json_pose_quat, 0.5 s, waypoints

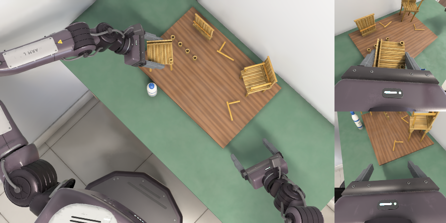R 480 -209 97, 38 66 -64, 86 -51 -1, 100. L 584 193 109, 43 -64 -64, -80 -60 6, 79. Base. Camera 234 -62 1330, 17 10 -98, 55 -84 0
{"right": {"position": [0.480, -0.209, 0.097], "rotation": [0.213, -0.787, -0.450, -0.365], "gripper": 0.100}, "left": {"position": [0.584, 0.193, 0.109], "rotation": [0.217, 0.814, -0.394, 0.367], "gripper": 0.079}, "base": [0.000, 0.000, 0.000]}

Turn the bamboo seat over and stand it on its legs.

{"right": {"rotation": [0.211, -0.786, -0.453, -0.364]}, "left": {"position": [0.585, 0.198, 0.085], "rotation": [0.203, 0.800, -0.426, 0.370], "gripper": 0.071}}
